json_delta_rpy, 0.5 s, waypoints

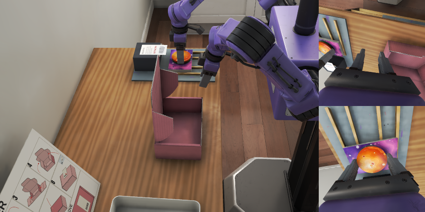R 461 -282 56, -1 0 -100, 1 100 0, 83. L 361 -31 121, 26 -14 -96, 6 99 -13, 41. Base. Camera 365 1026 980, 12 -72 -68, -99 -10 -7

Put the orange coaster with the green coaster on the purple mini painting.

{"right": {"position": {"x": 0.0, "y": -0.5, "z": -2.1}, "rotation": {"roll": 0.1, "pitch": -0.2, "yaw": 0.0}, "grip": 0.78}, "left": {"position": {"x": 2.7, "y": -5.5, "z": -1.2}, "rotation": {"roll": 0.2, "pitch": 0.0, "yaw": 0.2}}}
